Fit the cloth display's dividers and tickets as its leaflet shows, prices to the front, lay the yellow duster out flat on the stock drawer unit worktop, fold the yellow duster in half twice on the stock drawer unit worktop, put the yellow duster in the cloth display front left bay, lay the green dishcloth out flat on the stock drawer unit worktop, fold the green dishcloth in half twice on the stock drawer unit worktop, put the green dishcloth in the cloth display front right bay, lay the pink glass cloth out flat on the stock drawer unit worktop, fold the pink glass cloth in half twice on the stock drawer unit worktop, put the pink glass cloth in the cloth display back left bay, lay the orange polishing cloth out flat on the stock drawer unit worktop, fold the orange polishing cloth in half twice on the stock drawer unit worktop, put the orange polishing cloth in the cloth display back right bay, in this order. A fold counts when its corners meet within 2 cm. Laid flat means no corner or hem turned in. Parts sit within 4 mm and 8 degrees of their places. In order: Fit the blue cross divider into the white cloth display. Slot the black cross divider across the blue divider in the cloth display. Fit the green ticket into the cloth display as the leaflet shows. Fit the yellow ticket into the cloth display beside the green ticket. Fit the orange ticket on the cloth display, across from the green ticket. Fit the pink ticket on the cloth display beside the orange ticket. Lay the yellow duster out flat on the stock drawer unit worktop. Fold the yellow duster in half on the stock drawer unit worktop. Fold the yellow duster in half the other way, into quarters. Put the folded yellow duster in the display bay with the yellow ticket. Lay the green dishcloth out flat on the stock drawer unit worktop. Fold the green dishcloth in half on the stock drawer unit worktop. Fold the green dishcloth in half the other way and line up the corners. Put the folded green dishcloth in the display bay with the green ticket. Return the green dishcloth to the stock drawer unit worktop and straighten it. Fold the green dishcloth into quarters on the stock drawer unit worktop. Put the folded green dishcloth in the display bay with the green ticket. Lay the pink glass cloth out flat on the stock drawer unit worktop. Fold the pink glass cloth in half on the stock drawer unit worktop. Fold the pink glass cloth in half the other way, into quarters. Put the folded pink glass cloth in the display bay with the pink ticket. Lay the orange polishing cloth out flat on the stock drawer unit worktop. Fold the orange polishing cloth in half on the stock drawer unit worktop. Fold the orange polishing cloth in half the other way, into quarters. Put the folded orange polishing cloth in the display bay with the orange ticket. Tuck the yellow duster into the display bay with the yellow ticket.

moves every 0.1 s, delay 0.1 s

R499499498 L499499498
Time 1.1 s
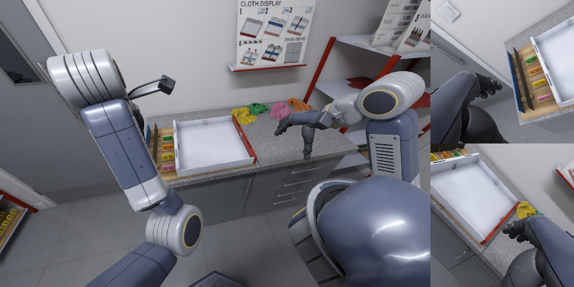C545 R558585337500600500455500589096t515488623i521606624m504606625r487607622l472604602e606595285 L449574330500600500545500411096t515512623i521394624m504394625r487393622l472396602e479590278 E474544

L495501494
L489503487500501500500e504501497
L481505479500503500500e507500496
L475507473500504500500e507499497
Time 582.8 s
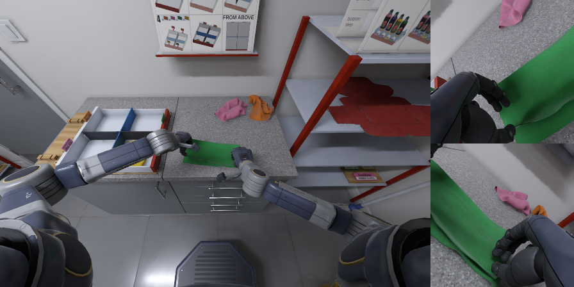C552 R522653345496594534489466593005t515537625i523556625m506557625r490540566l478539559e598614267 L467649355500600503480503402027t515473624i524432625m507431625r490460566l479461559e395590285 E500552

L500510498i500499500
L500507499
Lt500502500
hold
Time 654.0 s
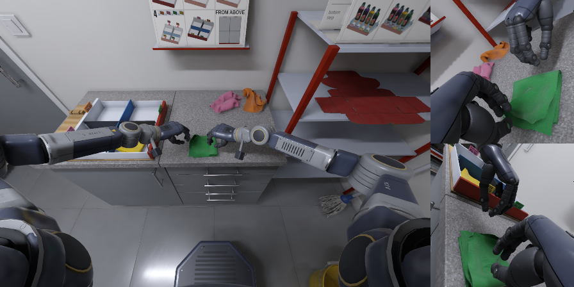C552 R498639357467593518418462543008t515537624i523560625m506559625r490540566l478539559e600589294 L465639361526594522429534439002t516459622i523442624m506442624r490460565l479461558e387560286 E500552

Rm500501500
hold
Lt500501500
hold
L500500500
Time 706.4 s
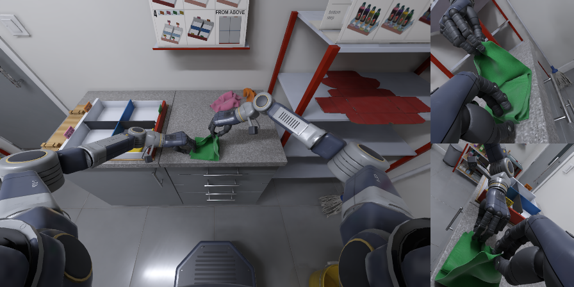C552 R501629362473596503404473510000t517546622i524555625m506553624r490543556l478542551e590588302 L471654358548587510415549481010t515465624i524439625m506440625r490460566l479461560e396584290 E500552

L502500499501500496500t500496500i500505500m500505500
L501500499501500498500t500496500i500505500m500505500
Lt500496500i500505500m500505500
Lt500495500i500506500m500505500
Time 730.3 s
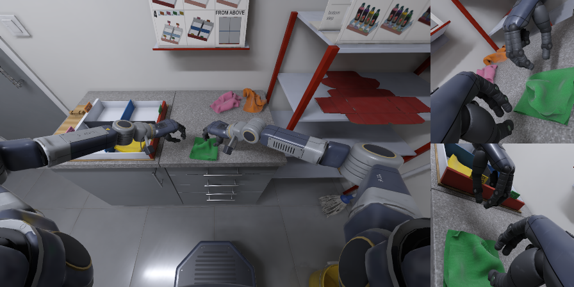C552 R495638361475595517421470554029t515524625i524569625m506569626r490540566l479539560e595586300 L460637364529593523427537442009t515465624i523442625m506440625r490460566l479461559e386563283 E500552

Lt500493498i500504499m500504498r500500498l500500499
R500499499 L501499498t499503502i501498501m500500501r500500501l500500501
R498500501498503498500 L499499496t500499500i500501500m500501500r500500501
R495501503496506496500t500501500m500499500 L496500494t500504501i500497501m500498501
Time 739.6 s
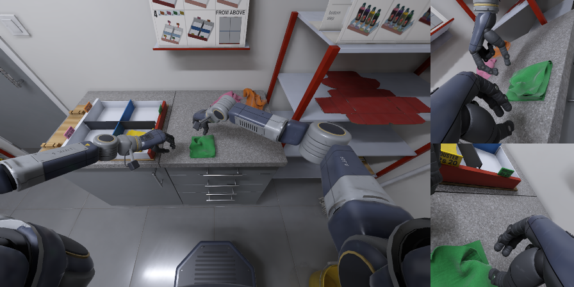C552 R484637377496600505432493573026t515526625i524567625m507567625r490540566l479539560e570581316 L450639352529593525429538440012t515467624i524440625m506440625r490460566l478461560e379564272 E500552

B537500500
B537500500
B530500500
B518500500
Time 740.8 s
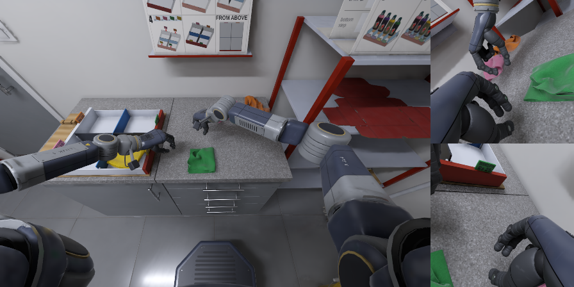C553 R484638376496600504432494573026t515526625i524567625m507567625r490540566l479539560e570581312 L450640351529593524429537440012t515467624i524440625m506440625r490460566l478461560e379564268 E500552

hold
hold
R504500497501498502500t500501500i500499500m500499500 L504499501500504500500m500499500
R507500493503495504500t500503500i500498500m500498500 L508499503500508501500t500501500i500499500m500498500
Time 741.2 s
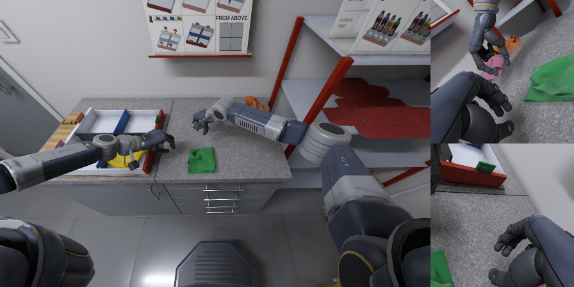C552 R484637376495600505432493573026t515526625i524567625m507567625r490540566l479539560e572582313 L450639351529593524429538441012t515467624i524440625m506440625r490460566l478461560e379564269 E500552

R510500490505493506500t500506499l500500499 L511499503499512501500
R512500487506491507500t500504500i500497500m500497500l500499500 L513498503499516501500t500502500i500498500
R513500486506490508500t500504499m500499500 L514498504500517501500m500499500
R513500486506490508500t501508498i499495499m500496499r500500498l500500498 L514498505500517501500t500502500i500498500m500499500
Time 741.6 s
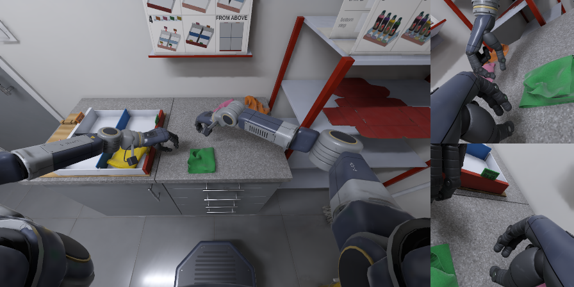C552 R487637373487599511426483565019t515531624i524565625m507565625r490540566l479539559e579586309 L454639352531593518419536453014t515468624i524439625m506438625r490460566l478461560e381563275 E500552

R512500486506490508500t500501500i500499500m500499500r500501500l500501500 L514498504499517501500m500499500
R512500487506490508500t500504499i500498499m500498499r500500499l500501499 L514499504499517501500m500499500
R510501488505490508500t499498501i501498500m500498500r500500501l500500501 L513499504500516501500t500501500i500499500m500499500
R507502490505490508500t500501500i500499500m500499500 L514500503500516502500t500501500i500499500m500498500
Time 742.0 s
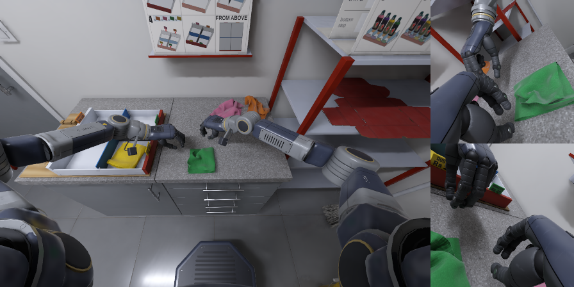C552 R492638367472594517420467550011t515536623i523561625m506562624r490540565l478540559e590595298 L461639355534594508409535479018t515470624i524437625m506437625r490460566l478461560e390564288 E500552

R504502490504490508500t500505498i499497499m500497499r500500498l501500499 L514501503500517502500m500499500
R503503490504490507500t500500501i500499501m500499501r500500501l501500500 L514502503500517501500t500501500i500499500m500499500
R503503490504490507500t500502500i500499500m500499500r500501500 L514503502500517501500i500499500
R503502491503490508500t500498502i501500501m500499501r500500501l500500501 L513503502500516502500t500501500i500499500m500499500
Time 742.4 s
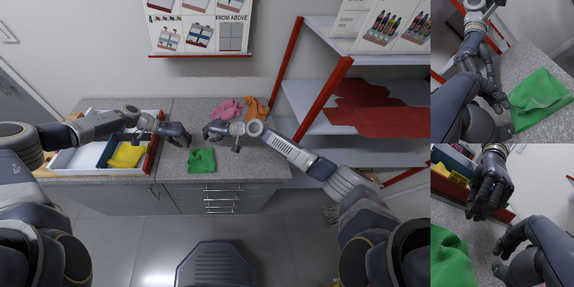C552 R493639363458589517418455535008t515537624i523559625m507560625r490540565l479539559e589606290 L466640356533595499406533503020t515471624i524436625m506436625r490460566l478461560e400566299 E500552

R503501493503493506500t500501500i500499500 L511501502500512501500
R502501494502495504500t501506498i499496499m500496499r500500499l500500499e497506496 L508500501500508501500
R501500496501497502500t500502500i500499500m500499500r500500501l500499500 L503500499500505501500
Rt500507498i500497499m500497499r500500499l500500499
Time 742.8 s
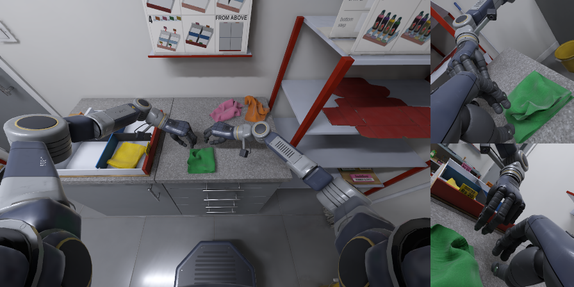C552 R494639361450585516419447526005t515538624i523558625m507558625r490540566l479539559e588609287 L470640357531595494407531517021t515471624i524435625m506435625r490460566l478461560e406568303 E500552

Rt500499500i501500500m499500500r500500501l500500501
Rt500496501m500500501
R500500499i500501501 L501500499
R500503499501500501500 L502502498501500502500
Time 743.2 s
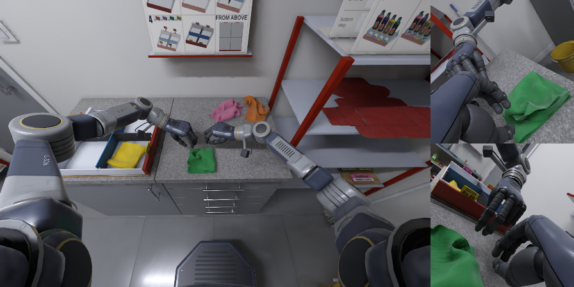C552 R494639360449585516419447525003t515539624i524556625m506557625r490540566l479539560e588609287 L470641357530595493407531519021t515471624i524435625m506435625r490460566l478461560e407568304 E500552

R500506499501500503500 L504505498502501504500t501499500i500501500
R500510499501500504500 L505508497502502506500m500501500
R501512499501500505500 L506510496502502508500
R501514498501500504500 L506510496502501507500
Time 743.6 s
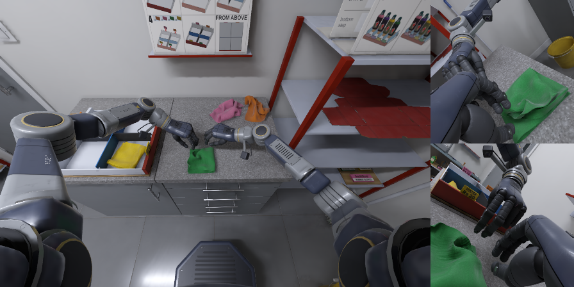C552 R493642361446583517421444524005t515537624i524557626m506557626r490540566l479539560e586612285 L471643357525597495406525521020t515471624i524436625m506435625r490460566l478461560e408567305 E500552

R500513498502500503500 L505508498501501505500m500501500
R499513499501500502500 L503508498
R500513499500500501500 L501507498
R500510499501500501500 L500505499
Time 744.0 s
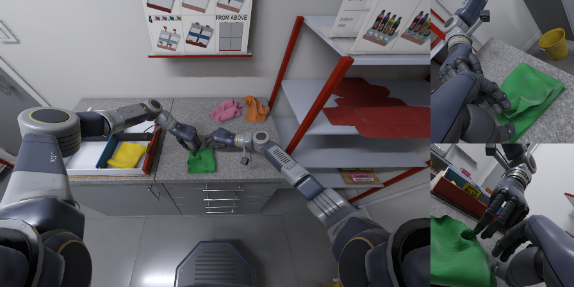C552 R493649360442579518424439523005t515537624i524557626m506557626r490540566l479539560e581617282 L473648356517598496404518523019t515470624i524436625m506436625r490460566l478461560e411567307 E500552

R499507498501500501500 L501503499
hold
R501500499
hold
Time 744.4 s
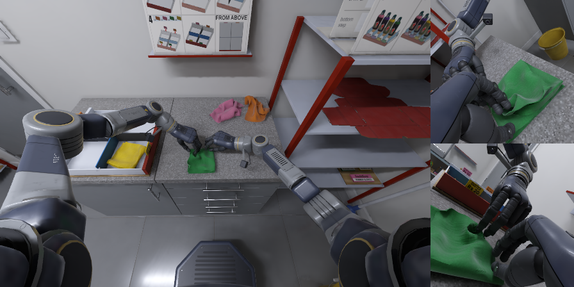C552 R493651360441579518425438523005t515537624i524557626m506557626r490540566l479539560e580618281 L473649356517598496404518523019t515470624i524436625m506436625r490460566l478461560e411567307 E500552

hold
R500500499
R500503499
R500506499
R500505499
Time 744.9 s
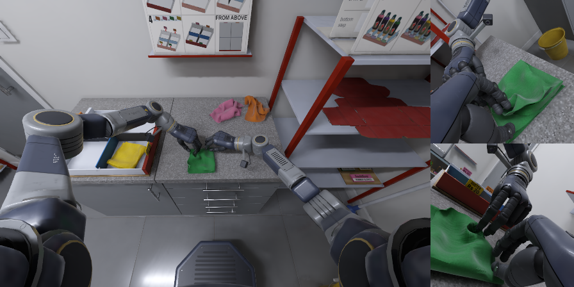C552 R493652360441579518425438523005t515537624i524557626m506557626r490540566l479539560e579619281 L473649356517598496404518523019t515470624i524436625m506436625r490460566l478461560e411567307 E500552

R501504499
R500503498t499497501
R500503498 L500500499
Rt498494502
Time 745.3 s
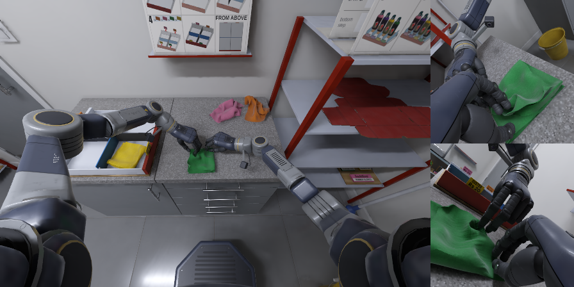C552 R493654361441579518425438523001t516541623i524557626m506557626r490540566l479539560e579619281 L473649356517598496404518523019t515470624i524436625m506436625r490460566l478461560e411568307 E500552

Rt499493502
R499502499t499492502
Rt499491502
Rt498490502
Rt498490502
Rt498489503
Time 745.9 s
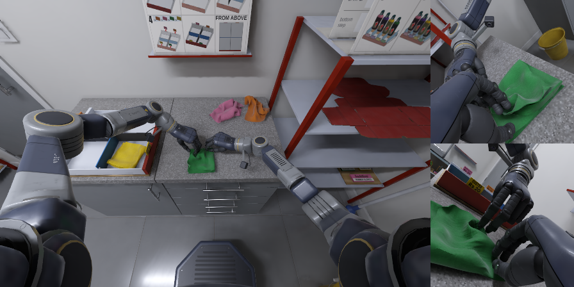C552 R493653361441578518425438523002t515540623i524557626m506557626r490540566l479539560e579619281 L473649356517598496404518523019t515470624i524436625m506436625r490460566l478461560e411568307 E500552

hold
R500504499t498489503
R500504499t498488502 L500502499
R500503499 L500505498
Rt498487502 L500506497
Rt498487502 L500505498
